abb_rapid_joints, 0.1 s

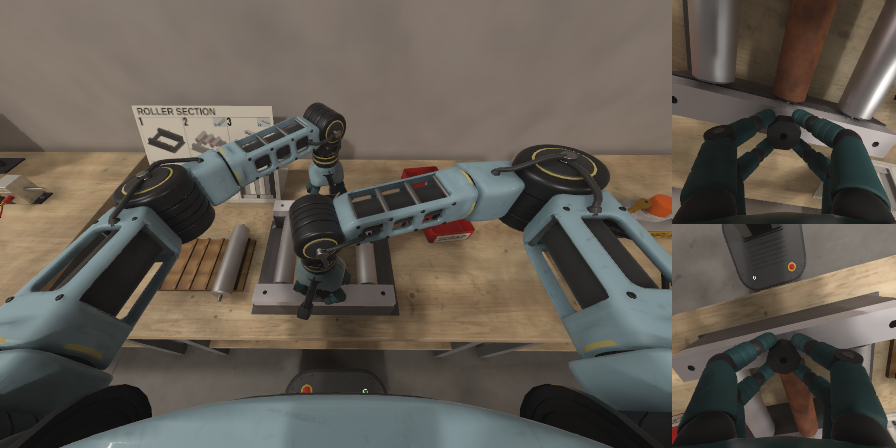R joints 89 14 -96 117 -94 85 -153, 307 27 125, 0 0 -100, 24 97 0, 15, tips 20 -15 130, 19 15 130, -19 17 131, -19 -18 131. L joints 82 7 -82 58 -101 92 154, 562 24 125, 0 0 -100, -23 97 0, 16, tips 19 16 130, 19 -17 131, -19 -18 131, -19 17 131. Torso joints 713. Base. Head 0 53. Camera 131 0 585, 60 0 -80, 0 -100 0
T_ROB_R: MoveAbsJ [89.3,13.9,-95.8,117.0,-93.7,85.0,-152.8], vmax, fine, tool0;
T_ROB_R: g_MoveTo 14.6;
T_ROB_R: Set_thumb [19.7,-15.5,130.5];
T_ROB_R: Set_index [18.6,15.3,130.3];
T_ROB_R: Set_middle [-18.6,17.1,130.6];
T_ROB_R: Set_ring [-18.6,-17.8,130.8];
T_ROB_L: MoveAbsJ [81.5,6.6,-81.8,57.8,-101.2,91.6,153.7], vmax, fine, tool0;
T_ROB_L: g_MoveTo 16.1;
T_ROB_L: Set_thumb [18.8,15.7,130.2];
T_ROB_L: Set_index [18.6,-16.6,130.6];
T_ROB_L: Set_middle [-18.6,-17.7,130.9];
T_ROB_L: Set_ring [-18.6,16.7,130.7];
Set_torso [713.0];
Set_base [0.0,0.0,0.0];
Set_head [0.0,52.6];

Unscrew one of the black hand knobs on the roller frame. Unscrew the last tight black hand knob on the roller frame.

T_ROB_R: MoveAbsJ [89.3,13.9,-95.9,117.0,-93.6,84.9,-156.2], vmax, fine, tool0;
T_ROB_R: g_MoveTo 38.4;
T_ROB_R: Set_thumb [18.6,-27.5,131.0];
T_ROB_R: Set_index [18.6,28.1,130.8];
T_ROB_R: Set_middle [-18.6,27.3,130.6];
T_ROB_R: Set_ring [-18.6,-27.9,130.8];
T_ROB_L: MoveAbsJ [80.9,6.6,-80.7,58.0,-102.1,92.2,157.2], vmax, fine, tool0;
T_ROB_L: g_MoveTo 27.4;
T_ROB_L: Set_thumb [18.8,23.3,130.2];
T_ROB_L: Set_index [18.6,-23.5,130.6];
T_ROB_L: Set_middle [-18.6,-23.8,130.9];
T_ROB_L: Set_ring [-18.6,23.8,130.7];
Set_base [0.1,-0.1,0.0];
